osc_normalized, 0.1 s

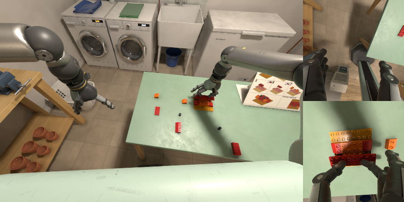R 591 -384 886, 0 1 -100, 19 98 1, 36, tips 0 -28 145, 23 83 142, 0 25 146, -23 86 141. L 421 242 1059, 0 0 -100, 0 -100 0, 126, tips 0 76 145, 23 -74 147, 0 -74 147, -23 -74 147. Base. Camera 127 -4 1530, 56 -2 -83, -4 -100 0

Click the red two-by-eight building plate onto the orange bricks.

[0.000, 0.002, -0.006, 0.000, 0.001, 0.007, 0.67, 0.000, 0.000, 0.000, 0.000, 0.000, 0.000, 0.000, 0.000, 0.000, 0.000, 0.000, 0.000, 0.000, 0.000, 0.000, 0.000, 0.000, 0.000, -1.00, 0.000, 0.000, 0.000, 0.000, 0.000, 0.000, 0.000, 0.000, 0.000, 0.000, 0.000, 0.000, 0.000, 0.000, 0.000]
